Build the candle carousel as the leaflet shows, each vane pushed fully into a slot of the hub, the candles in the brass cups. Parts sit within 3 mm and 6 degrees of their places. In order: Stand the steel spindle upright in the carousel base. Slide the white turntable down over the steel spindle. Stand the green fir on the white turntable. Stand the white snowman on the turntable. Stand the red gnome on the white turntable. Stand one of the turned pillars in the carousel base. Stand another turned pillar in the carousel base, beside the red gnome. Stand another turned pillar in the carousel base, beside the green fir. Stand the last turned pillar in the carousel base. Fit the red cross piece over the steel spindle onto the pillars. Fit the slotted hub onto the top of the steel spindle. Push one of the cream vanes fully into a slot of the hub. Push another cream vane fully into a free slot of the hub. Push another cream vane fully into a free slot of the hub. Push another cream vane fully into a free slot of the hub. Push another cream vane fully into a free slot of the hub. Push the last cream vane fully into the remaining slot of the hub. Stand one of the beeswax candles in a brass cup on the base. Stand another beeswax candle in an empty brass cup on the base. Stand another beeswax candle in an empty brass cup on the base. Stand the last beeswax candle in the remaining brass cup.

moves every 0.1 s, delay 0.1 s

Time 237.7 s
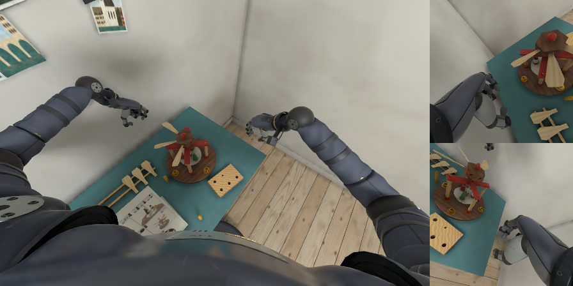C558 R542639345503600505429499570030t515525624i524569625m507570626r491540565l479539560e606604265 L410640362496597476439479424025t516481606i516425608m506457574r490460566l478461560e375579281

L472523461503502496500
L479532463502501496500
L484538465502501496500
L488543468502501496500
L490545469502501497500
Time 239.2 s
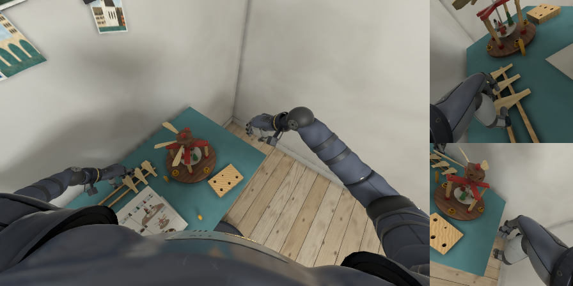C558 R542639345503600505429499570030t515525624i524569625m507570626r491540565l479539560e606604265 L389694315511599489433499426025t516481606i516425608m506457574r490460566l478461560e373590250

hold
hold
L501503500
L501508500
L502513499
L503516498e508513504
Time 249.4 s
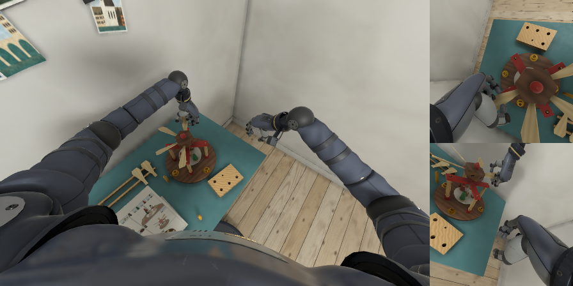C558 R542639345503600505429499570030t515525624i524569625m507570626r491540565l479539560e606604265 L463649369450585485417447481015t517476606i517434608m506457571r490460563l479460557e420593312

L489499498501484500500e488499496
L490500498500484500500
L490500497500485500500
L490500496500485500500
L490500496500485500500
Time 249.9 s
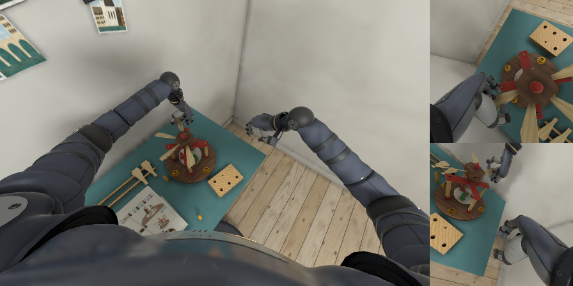C558 R542639345503600505429499570030t515525624i524569625m507570626r491540565l479539560e606604265 L457649367456585471426448458015t517476606i517434608m506457571r490460563l479460557e414593309

L490500495500485500500
L491500494500485500500
L491500494500485500500
L491500494500484500500
L492500493500484500500
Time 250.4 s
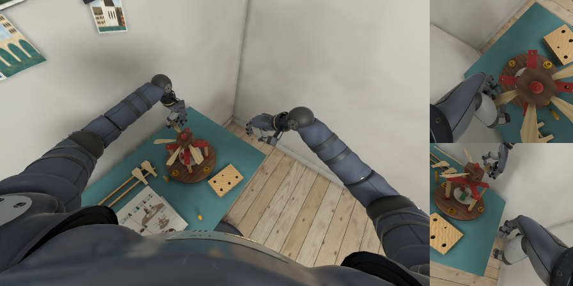C558 R542639345503600505429499570030t515525624i524569625m507570626r491540565l479539560e606604265 L452649364467585460441448438015t517476606i517434608m506457571r490460563l479460557e408595305

L492500493500485500500
L493500492499485500500
L493499492499485500500
L494500491500485500500
L494500491500485500500
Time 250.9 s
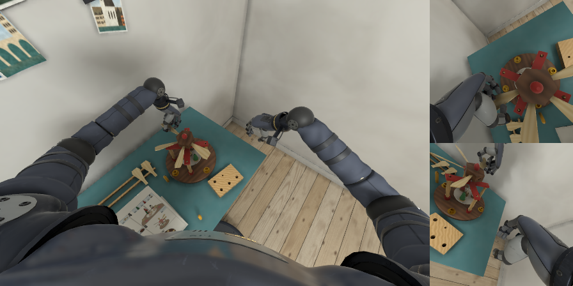C558 R542639345503600505429499570030t515525624i524569625m507570626r491540565l479539560e606604265 L449649359480585452462448424015t517476606i517434608m506457571r490460563l479460557e403596300

L495500491500485500500
L495500490500485501500
L495500490500484501500
L497500490499485500500
L498500491500486500500
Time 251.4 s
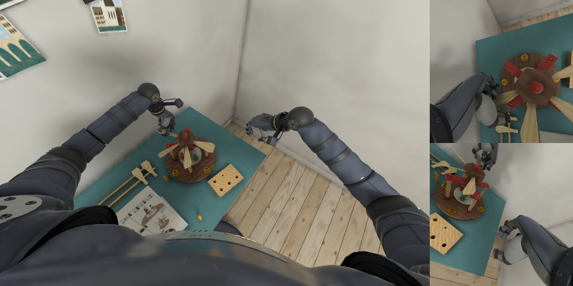C558 R542639345503600505429499570030t515525624i524569625m507570626r491540565l479539560e606604265 L447649354495585448486448416015t517476606i517434608m506457571r490460563l479460557e398598295

L498500492500488500500
L498500494500491500500
L499500496500495500500
L500500498499498500500
hold
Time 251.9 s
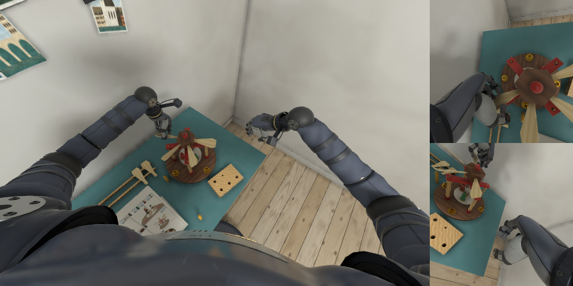C558 R542639345503600505429499570030t515525624i524569625m507570626r491540565l479539560e606604265 L446649351504585448500448415015t517476606i517434608m506457571r490460563l479460557e395599291

L500500500500500500500
hold
hold
hold
Lt500499500i501502499
Lt500499500i500501500
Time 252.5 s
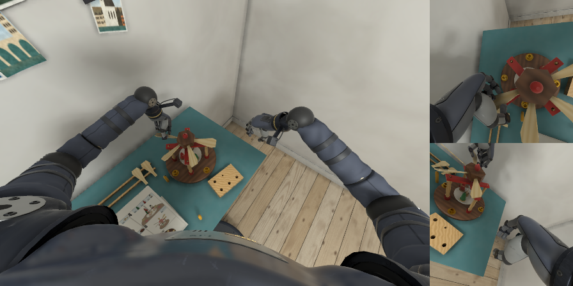C558 R542639345503600505429499570030t515525624i524569625m507570626r491540565l479539560e606604265 L446649351504585448501448415015t517476606i517434608m506457571r490460563l479460557e395599291

Lt500501500i500499500
Lt499503500i499497500
Lt499504500i499496500
Lt499505500i499492500m500500501r500500501l500500501
Lt500503499i499494499m500500502r500500502
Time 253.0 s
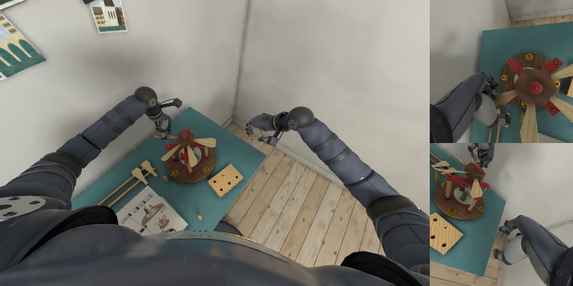C558 R542639345503600505429499570030t515525624i524569625m507570626r491540565l479539560e606604265 L446649351504585448501448415019t516478607i517431608m506457571r490460563l479460557e395599291

Lt500501500m500500503l500500502
Lr500500502
hold
Ll501501501
hold
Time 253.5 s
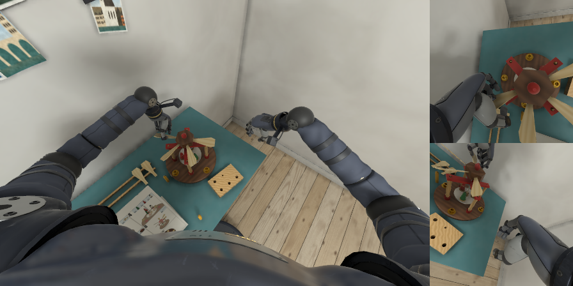C558 R542639345503600505429499570030t515525624i524569625m507570626r491540565l479539560e606604265 L446649351504585448501448415025t516481607i516426608m506457574r490460566l478460559e395599291

hold
hold
hold
L500495503
L500490506
L498483510
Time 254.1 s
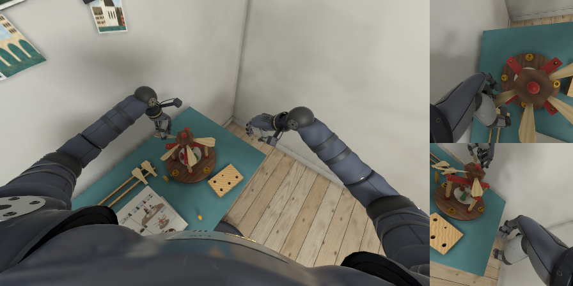C558 R542639345503600505429499570030t515525624i524569625m507570626r491540565l479539560e606604265 L446648351504585448501448415025t516481607i516426608m506457574r490460566l479461560e396599291

L494479514501501499500
L483479516503504498500
L471482515504506497500e484484498
L461482516506508496500
L455482517507509496500
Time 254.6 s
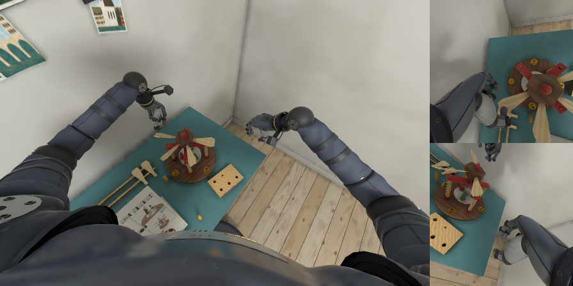C558 R542639345503600505429499570030t515525624i524569625m507570626r491540565l479539560e606604265 L439638358503587450495451413025t516481607i516425608m506457574r490460566l479461560e392593294

L455486513508510495500
L458492506508512495500
L463504492509513494500
L467515480510513494500
L470525471510513494500
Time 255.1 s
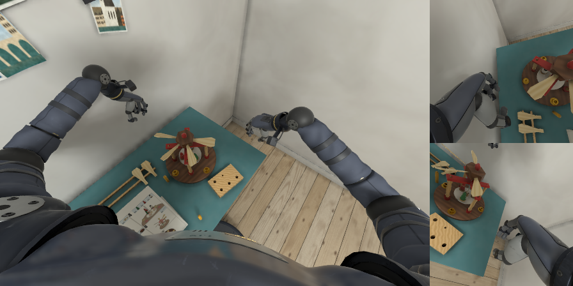C558 R542639345503600505429499570030t515525624i524569625m507570626r491540565l479539560e606604264 L416634363503593463472465411025t516481607i516425608m506457574r490460566l479461560e380586284

L474531468509513493500
L479537468508512494500
L484542470508511495500
L489546472506509496500
L493547473505507497500
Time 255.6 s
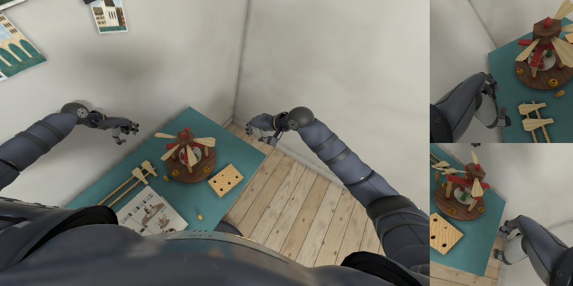C558 R542639345503600505429499570030t515525624i524569625m507570626r491540565l479539560e606604265 L403652347507597478448485416025t516481607i516425608m506457574r490460566l479461560e370581264

L495548474504506497500
L496549475504506497500
L497549475504506498500
L497547476504505498500
L497541479503505498500
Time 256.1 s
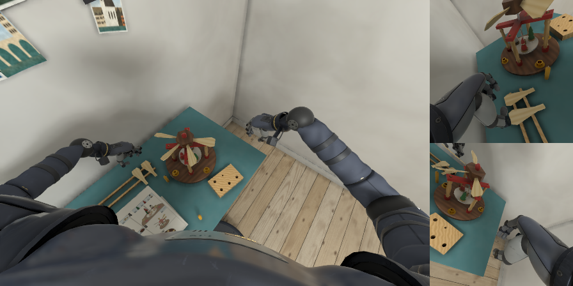C558 R542639345503600505429499570030t515525624i524569625m507570626r491540565l479539560e606604265 L400678334510598486438495422025t516481607i516425608m506457574r490460566l479461560e375593254

L498535482503505499500
L499524488502503499500e509513497
L500514493
L500506497501501500500
hold
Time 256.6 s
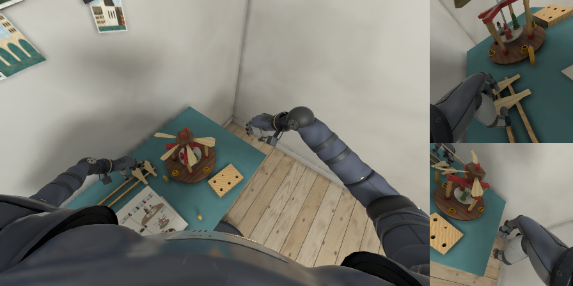C558 R542639345503600505429499570030t515525624i524569625m507570626r491540565l479539560e606604265 L399694326512599489433500426025t516481607i516425608m506457574r490460566l479461560e381603251

hold
hold
hold
L500503500
L500508500
L501513499
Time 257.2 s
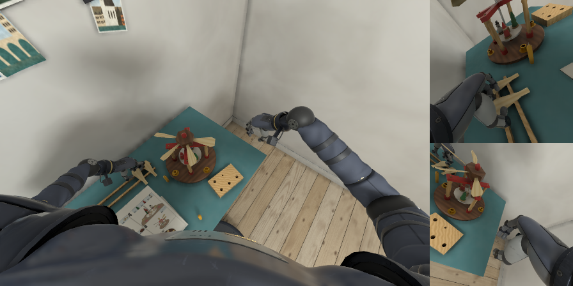C558 R542639345503600505429499570030t515525624i524569625m507570626r491540565l479539560e606604265 L399696325512599490433501426025t516481607i516425608m506457574r490460566l479461560e382603250

L502516498
L502514498
L501509499499500501500
L500505499
hold
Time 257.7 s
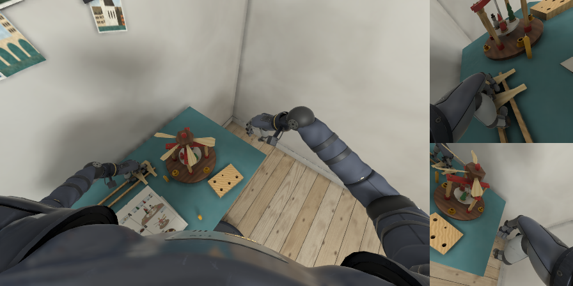C558 R542639345503600505429499570030t515525624i524569625m507570626r491540565l479539560e606604265 L400702325512599489433500426025t516481607i516425608m506457574r490460566l479461560e386608252

hold
Lt501496500i501504500
Li501505500
Li501505500
Li500505500
Lt500497499i500505500
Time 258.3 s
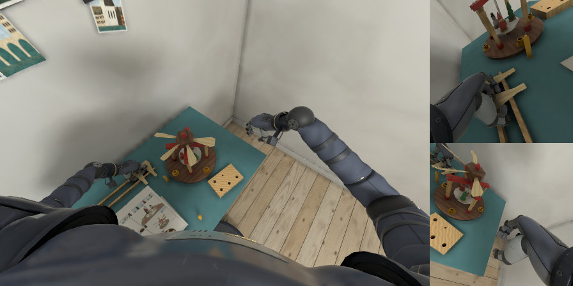C558 R542639345503600505429499570030t515525624i524569625m507570626r491540565l479539560e606604265 L400703325511599489433499426019t517477607i517430608m506457574r490460566l479461560e386608253

Li500505500
Lt500497500i500505500
Lt500501500i500501499m500500499r500500499l500500499
L500500500m500500498r500500498l500500498
Lt500500499m500500498
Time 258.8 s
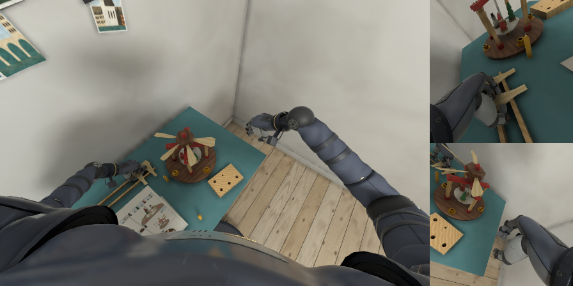C558 R542639345503600505429499570030t515525624i524569625m507570626r491540565l479539560e606604265 L400703325511599489433500426015t517476607i517435608m506457574r490460566l479461559e386608253

Lt500497500i500502500m500500498r500499498l500500498
L500497500
L500493500t500498500
L500489500m500500499r500500499
L500487500
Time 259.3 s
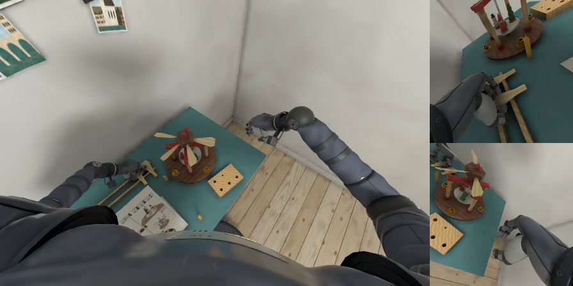C558 R542639345503600505429499570030t515525624i524569625m507570626r491540565l479539560e606604265 L400701325511599489433499426014t517475607i517434608m506457571r490459563l478461557e385607252

L500489500
L500492500
hold
hold
hold
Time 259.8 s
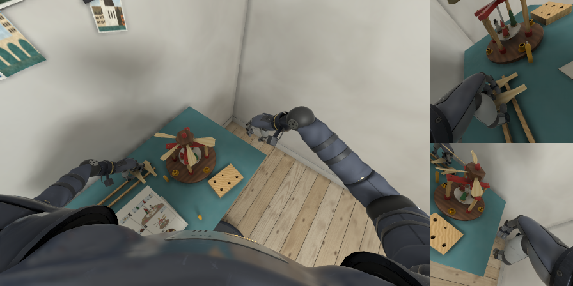C558 R542639345503600505429499570030t515525624i524569625m507570626r491540565l479539560e606604265 L400696325511599489433499426014t517475607i517434608m506457570r490459562l478461557e382604250

L501495503501501500500
L502490506501503501500
L503483512500507503500
L505475518500510505500
L507467523501512506500
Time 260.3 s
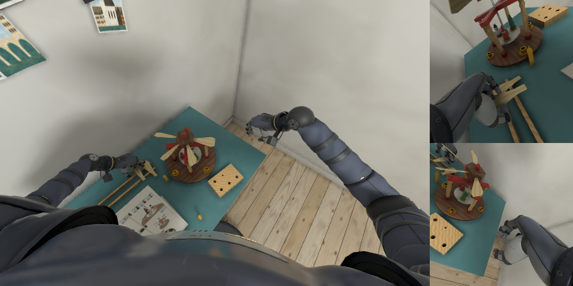C558 R542639345503600505429499570030t515525624i524569625m507570626r491540565l479539560e606604265 L401691329507599489427498431014t517475607i517434608m506457570r490459562l478461557e381602252

L507462527501514507500
L507459529501516508500
L508458530501516508500
L508458529501516508500
L508458529502516508500
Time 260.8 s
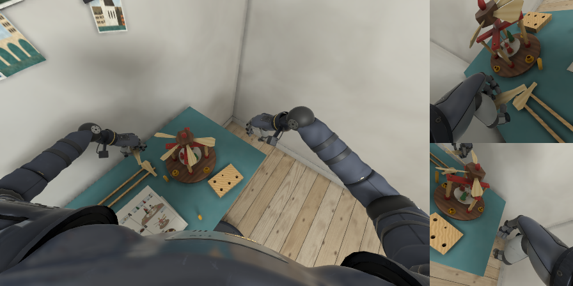C558 R542639345503600505429499570030t515525624i524569625m507570626r491540565l479539560e606604265 L404670344490599492412487454014t517475607i517434608m506457570r490459562l478461557e377594264

L508458529502516508500
L509459529501516507500
L512460529501515507500
L517463529501515508500
L526468528501516508500
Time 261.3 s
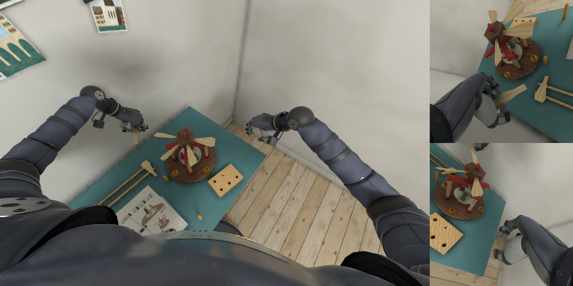C558 R542639345504600505429499570030t515525624i524569625m507570626r491540565l479539560e606604265 L409647360474597500405475481014t517475607i517434608m506457570r490459562l478461557e381589281

L534474526501515508500
L541482523501513507500
L546489519501511506500
L549496515501510505500
L551501512501509504500
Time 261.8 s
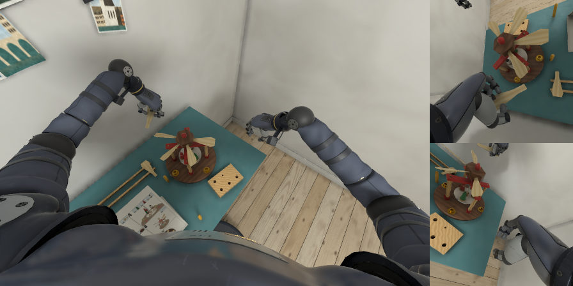C558 R542639345503600505429499570030t515525624i524569625m507570626r491540565l479539560e606604265 L429636373463592510407462505014t517475607i517434608m506457570r490459562l478461557e395589299

L551504509501510505500
L551505506501511505500
L552507503501512506500
L552509500502513506500
L551511496502514507500
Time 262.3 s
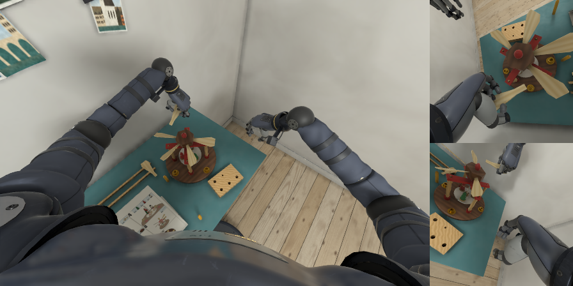C558 R542639345503600505429499570030t515525624i524569625m507570626r491540565l479539560e606604265 L457639377456588519415453523014t517475607i517434608m506457570r490459562l478461557e414591311

L549513494501514507500
L545511494501513506500
L539510494501512505500
L526509491501509504500e517500503
L513507489501506503500
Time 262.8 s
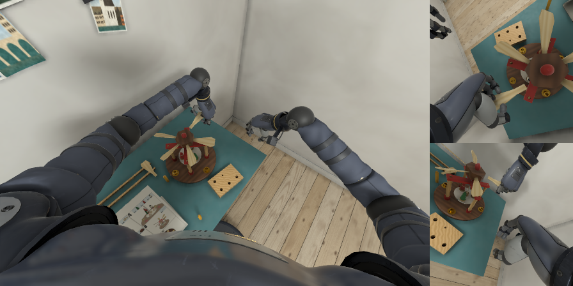C558 R542639345503600505429499570030t515525624i524569625m507570626r491540565l479539560e606604265 L481645375453582532429443541014t517475607i517434608m506457570r490459562l478461557e433592316

L502505489
L496503490500501500500
L495501494
hold
hold
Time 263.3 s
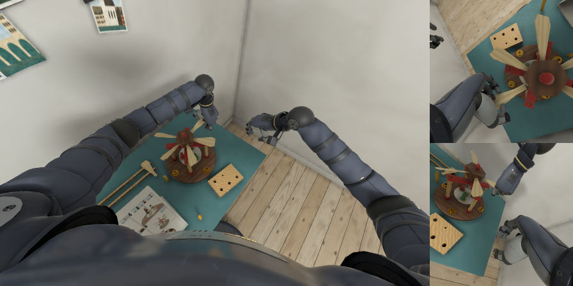C558 R542639345503600505429499570030t515525624i524569625m507570626r491540565l479539560e606604265 L482647370452581535432441543014t517475607i517434608m506457570r490459562l478461557e433594315

hold
L500501500500500501500
L500502499
hold
L499501498
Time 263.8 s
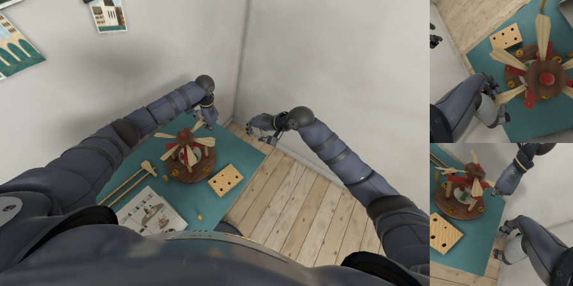C558 R542639345503600505429499570030t515525624i524569625m507570626r491540565l479539560e606604265 L482648370452580535432440543014t517475607i517434608m506457570r490459562l478461557e433594315

L498501497
L497501497
L497500497
L497500497
L498500498
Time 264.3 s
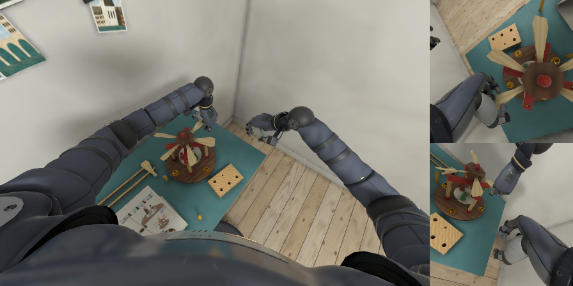C558 R542639345503600505429499570030t515525624i524569625m507570626r491540565l479539560e606604265 L481648369452580535432440543014t517475607i517434608m506457570r490459562l478461557e431594314

hold
hold
hold
hold
hold
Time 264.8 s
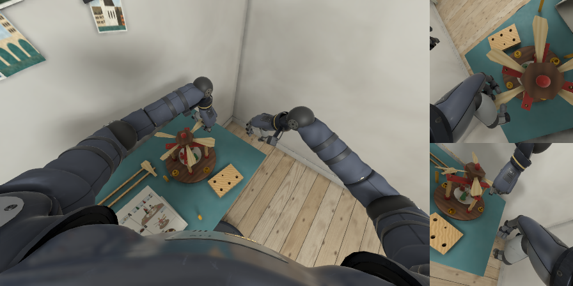C558 R542639345503600505429499570030t515525624i524569625m507570626r491540565l479539560e606604265 L480648368452580535432440543014t517475607i517434608m506457570r490459562l478461557e430595314

hold
hold
L498500496501501500500
L495500492502502500500
L493501491502502500500
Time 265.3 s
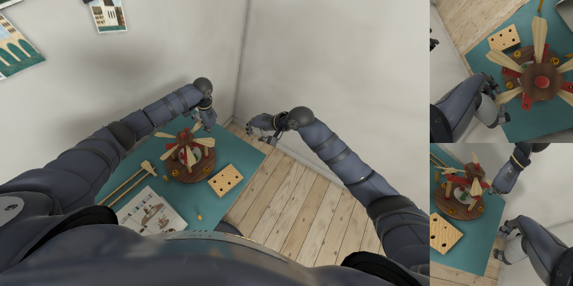C558 R542639345503600505429499570030t515525624i524569625m507570626r491540565l479539560e606604265 L480648367452580536433440543014t517475607i517434608m506457570r490459562l478461557e429595314

L494501492502501499500
L496500495
L498500499500500500500
hold
L501500500
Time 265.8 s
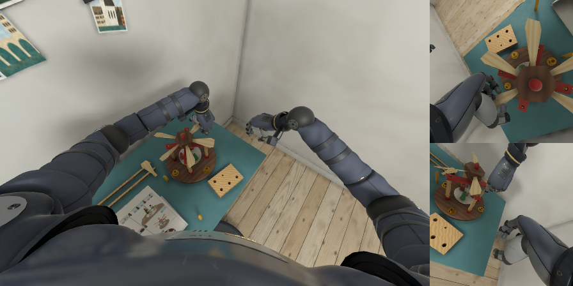C558 R542639345503600505429499570030t515525624i524569625m507570626r491540565l479539560e606604265 L478648365453579539433440543014t517475607i517434608m506457570r490459562l478461557e425596312

hold
hold
hold
hold
hold
Lt500500499i500501500
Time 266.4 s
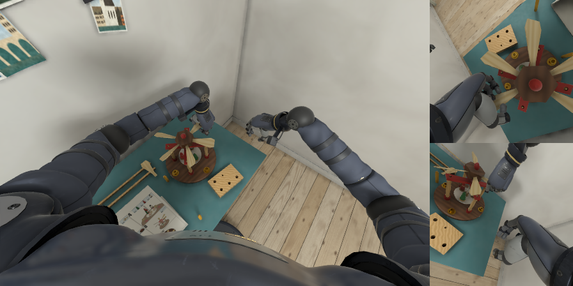C558 R542639345503600505429499570030t515525624i524569625m507570626r491540565l479539560e606604265 L478648365453579539433440543014t517475607i517434608m506457570r490459562l478461557e425596312

Lt500501500i500499500
Lt500503500i500497500
Lt500504501i500496500
Lt499506500i499492500m500500501r500500501l500500501
Lt499503500m500500502r500500502l500500502
